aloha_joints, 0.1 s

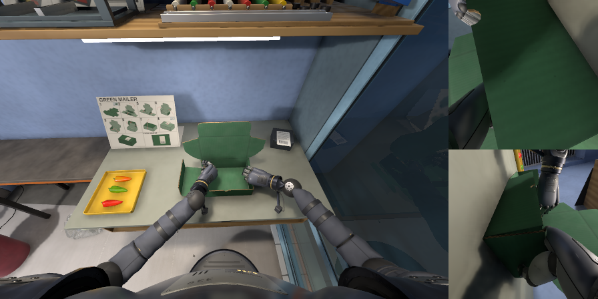R joints 5 33 -30 94 84 -29 -105, 507 -125 38, 68 18 -71, 2 96 27, 5, tips 9 36 122, 21 53 125, 4 57 125, -13 62 121, -28 67 109. L joints 4 18 -43 99 -41 -37 -11, 535 98 69, 80 43 -41, -48 88 -1, 0, tips 13 -41 123, 20 -53 125, 4 -53 126, -12 -47 122, -27 -49 109. Torso joints 797. Base. Head 0 50. Camera 121 1 704, 64 0 -76, 0 -100 0
[0.075, 0.320, -0.746, 1.730, -0.719, -0.643, -0.190, 0.00, 0.013, -0.041, 0.123, 0.020, -0.053, 0.125, 0.004, -0.053, 0.126, -0.012, -0.047, 0.122, -0.027, -0.049, 0.109, 0.091, 0.574, -0.527, 1.636, 1.469, -0.510, -1.836, 0.05, 0.009, 0.036, 0.122, 0.021, 0.053, 0.125, 0.004, 0.057, 0.125, -0.013, 0.062, 0.121, -0.028, 0.067, 0.109, 0.797, 0.000, 0.000, 0.000, -0.001, 0.874]

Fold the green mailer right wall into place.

[0.084, 0.317, -0.748, 1.718, -0.705, -0.647, -0.194, 0.00, 0.019, -0.073, 0.105, 0.019, -0.033, 0.115, 0.005, -0.042, 0.121, -0.012, -0.047, 0.122, -0.027, -0.049, 0.109, 0.093, 0.550, -0.529, 1.579, 1.520, -0.513, -1.926, 0.00, 0.016, 0.043, 0.120, 0.021, 0.049, 0.123, 0.004, 0.054, 0.124, -0.013, 0.060, 0.121, -0.027, 0.066, 0.109, 0.796, 0.000, 0.000, 0.000, -0.001, 0.874]
